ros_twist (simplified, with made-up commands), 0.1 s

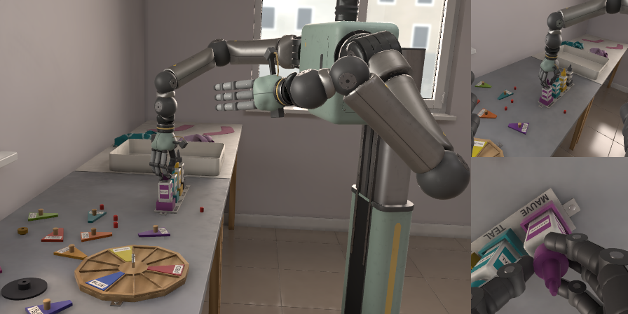R 543 -295 134, 0 0 -100, 68 73 0, 25, tips 0 -21 145, 23 5 145, 0 22 151, -23 5 145. L 379 225 464, 33 -93 -16, -94 -34 4, 126, tips 0 76 145, 23 -74 147, 0 -74 147, -23 -74 147. Base. Camera 630 1355 585, -19 -95 -23, -98 19 4

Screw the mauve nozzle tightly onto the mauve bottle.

right_twist: {linear: {x: 0.000, y: 0.000, z: 0.000}, angular: {x: -0.01, y: -0.03, z: -0.87}}
right_gripper: {position: 0.010}
right_thumb: {thumb_x: 0.000, thumb_y: 0.000, thumb_z: 0.000}
right_index: {index_x: 0.000, index_y: 0.000, index_z: 0.000}
right_middle: {middle_x: 0.000, middle_y: 0.000, middle_z: 0.000}
right_ring: {ring_x: 0.000, ring_y: 0.000, ring_z: 0.000}
left_twist: {linear: {x: 0.000, y: 0.000, z: 0.000}, angular: {x: 0.00, y: 0.00, z: 0.00}}
left_gripper: {position: 0.126}
left_thumb: {thumb_x: 0.000, thumb_y: 0.000, thumb_z: 0.000}
left_index: {index_x: 0.000, index_y: 0.000, index_z: 0.000}
left_middle: {middle_x: 0.000, middle_y: 0.000, middle_z: 0.000}
left_ring: {ring_x: 0.000, ring_y: 0.000, ring_z: 0.000}
cmd_vel: {linear: {x: 0.000, y: 0.000}, angular: {z: 0.00}}
